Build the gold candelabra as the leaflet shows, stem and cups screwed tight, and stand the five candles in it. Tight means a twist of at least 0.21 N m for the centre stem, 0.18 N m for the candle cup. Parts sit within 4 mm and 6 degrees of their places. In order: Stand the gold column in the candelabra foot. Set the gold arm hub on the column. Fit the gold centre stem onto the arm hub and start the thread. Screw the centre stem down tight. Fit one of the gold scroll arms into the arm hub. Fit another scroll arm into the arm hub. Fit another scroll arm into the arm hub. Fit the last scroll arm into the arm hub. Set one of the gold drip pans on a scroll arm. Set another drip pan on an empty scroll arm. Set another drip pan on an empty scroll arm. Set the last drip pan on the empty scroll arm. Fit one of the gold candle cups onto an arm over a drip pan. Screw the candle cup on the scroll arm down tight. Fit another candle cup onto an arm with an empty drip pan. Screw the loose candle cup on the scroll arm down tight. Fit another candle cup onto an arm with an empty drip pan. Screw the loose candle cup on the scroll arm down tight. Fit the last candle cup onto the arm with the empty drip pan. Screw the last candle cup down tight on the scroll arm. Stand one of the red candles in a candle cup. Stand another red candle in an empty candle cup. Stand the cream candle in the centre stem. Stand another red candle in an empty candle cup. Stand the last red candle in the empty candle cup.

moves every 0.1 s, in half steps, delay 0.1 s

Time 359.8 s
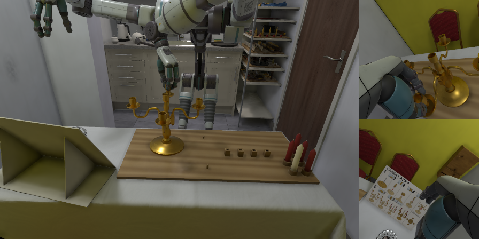C527 R379520475499600500485500401119t521486652i530630654m506630654e354497607 L483579488500600495437504578016t521461653i534425654m508424654e554472470

L502512500
L500508500
L500506500
hold
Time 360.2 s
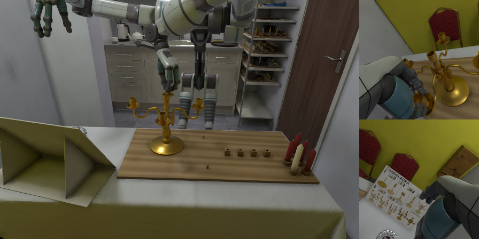C527 R379520475499600500485500401119t521486652i530630654m506630655e354497607 L483581488500600495437504578016t522461653i534424654m508424654e553473470

L500500500
hold
hold
L500500500500514500500
L500500500502532500500
